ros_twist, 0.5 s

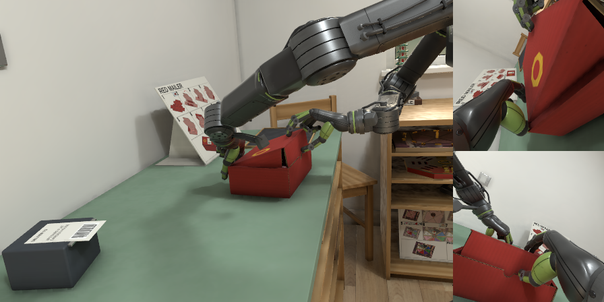R 452 -32 887, 75 18 -64, 67 -15 73, 42, tips 15 19 124, 24 74 125, 6 77 126, -10 41 65, -22 39 58. L 622 52 831, 35 -23 -91, 6 97 -23, 45, tips 15 -16 125, 23 -77 125, 6 -77 125, -10 -40 66, -21 -39 60. Base. Camera 244 954 1132, 38 -89 -25, -93 -37 -10

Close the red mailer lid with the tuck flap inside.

right_twist: {linear: {x: -0.018, y: 0.000, z: 0.000}, angular: {x: 0.04, y: 0.55, z: 0.02}}
right_gripper: {position: 0.054}
right_thumb: {thumb_x: 0.000, thumb_y: -0.017, thumb_z: 0.000}
right_index: {index_x: 0.000, index_y: 0.017, index_z: 0.000}
right_middle: {middle_x: 0.000, middle_y: 0.020, middle_z: 0.001}
right_ring: {ring_x: 0.000, ring_y: 0.000, ring_z: 0.000}
right_little: {little_x: 0.000, little_y: 0.000, little_z: 0.000}
left_twist: {linear: {x: 0.000, y: 0.000, z: 0.000}, angular: {x: 0.00, y: 0.00, z: 0.00}}
left_gripper: {position: 0.046}
left_thumb: {thumb_x: 0.000, thumb_y: 0.000, thumb_z: 0.000}
left_index: {index_x: 0.002, index_y: -0.001, index_z: 0.002}
left_middle: {middle_x: 0.000, middle_y: 0.000, middle_z: 0.000}
left_ring: {ring_x: 0.000, ring_y: 0.000, ring_z: 0.000}
left_little: {little_x: 0.000, little_y: 0.000, little_z: 0.000}
cmd_vel: {linear: {x: 0.000, y: 0.000}, angular: {z: 0.000}}
